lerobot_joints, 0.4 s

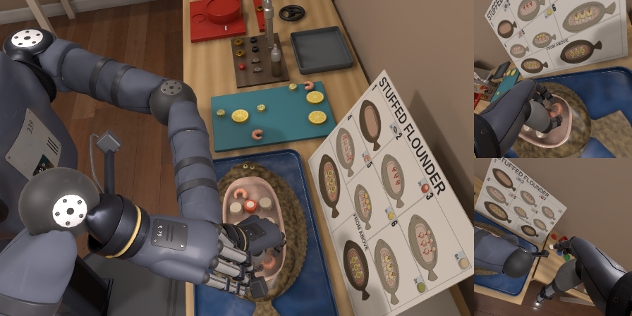R joints 105 66 -70 123 -97 95 -124, 458 -259 310, 0 0 -100, 100 0 0, 96, tips 15 -12 123, 21 106 124, 4 106 125, -13 107 122, -28 104 102. L joints 81 -18 -92 61 49 -104 117, 540 -140 55, 0 0 -100, -76 -65 0, 17, tips 15 -25 124, 15 -69 125, 6 -45 63, -10 -43 56, -22 -42 51. Torso joints 644. Base. Camera 565 -485 824, -9 62 -78, 99 0 -11
{"right_j1.pos": 105.2, "right_j2.pos": 65.7, "right_j3.pos": -69.7, "right_j4.pos": 123.2, "right_j5.pos": -97.2, "right_j6.pos": 95.0, "right_j7.pos": -124.4, "right_grip.pos": 100, "right_thumb_x.pos": 14.9, "right_thumb_y.pos": -12.0, "right_thumb_z.pos": 123.1, "right_index_x.pos": 21.1, "right_index_y.pos": 105.6, "right_index_z.pos": 124.2, "right_middle_x.pos": 3.9, "right_middle_y.pos": 106.3, "right_middle_z.pos": 125.3, "right_ring_x.pos": -12.5, "right_ring_y.pos": 106.7, "right_ring_z.pos": 121.6, "right_little_x.pos": -28.1, "right_little_y.pos": 104.3, "right_little_z.pos": 102.2, "left_j1.pos": 80.5, "left_j2.pos": -18.0, "left_j3.pos": -92.1, "left_j4.pos": 61.0, "left_j5.pos": 48.8, "left_j6.pos": -104.4, "left_j7.pos": 116.6, "left_grip.pos": 18, "left_thumb_x.pos": 15.3, "left_thumb_y.pos": -24.9, "left_thumb_z.pos": 124.1, "left_index_x.pos": 15.2, "left_index_y.pos": -68.5, "left_index_z.pos": 125.4, "left_middle_x.pos": 6.3, "left_middle_y.pos": -45.3, "left_middle_z.pos": 62.7, "left_ring_x.pos": -10.0, "left_ring_y.pos": -43.2, "left_ring_z.pos": 55.7, "left_little_x.pos": -22.0, "left_little_y.pos": -42.2, "left_little_z.pos": 51.0, "t1.pos": 643.6, "forward.pos": 0.0, "left.pos": 0.0, "turn_left.pos": 0.0}

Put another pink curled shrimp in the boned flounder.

{"right_j1.pos": 105.2, "right_j2.pos": 65.7, "right_j3.pos": -69.7, "right_j4.pos": 123.2, "right_j5.pos": -97.2, "right_j6.pos": 95.0, "right_j7.pos": -124.4, "right_grip.pos": 100, "right_thumb_x.pos": 14.9, "right_thumb_y.pos": -12.0, "right_thumb_z.pos": 123.1, "right_index_x.pos": 21.1, "right_index_y.pos": 105.6, "right_index_z.pos": 124.3, "right_middle_x.pos": 3.9, "right_middle_y.pos": 106.3, "right_middle_z.pos": 125.3, "right_ring_x.pos": -12.6, "right_ring_y.pos": 106.7, "right_ring_z.pos": 121.6, "right_little_x.pos": -28.2, "right_little_y.pos": 104.3, "right_little_z.pos": 102.2, "left_j1.pos": 78.7, "left_j2.pos": -18.3, "left_j3.pos": -93.1, "left_j4.pos": 59.8, "left_j5.pos": 47.6, "left_j6.pos": -102.9, "left_j7.pos": 116.9, "left_grip.pos": 2, "left_thumb_x.pos": 16.2, "left_thumb_y.pos": -35.6, "left_thumb_z.pos": 121.9, "left_index_x.pos": 16.5, "left_index_y.pos": -58.0, "left_index_z.pos": 123.1, "left_middle_x.pos": 6.3, "left_middle_y.pos": -44.6, "left_middle_z.pos": 62.5, "left_ring_x.pos": -10.1, "left_ring_y.pos": -43.4, "left_ring_z.pos": 55.4, "left_little_x.pos": -21.5, "left_little_y.pos": -41.7, "left_little_z.pos": 51.1, "t1.pos": 643.6, "forward.pos": 0.0, "left.pos": 0.0, "turn_left.pos": 0.0}
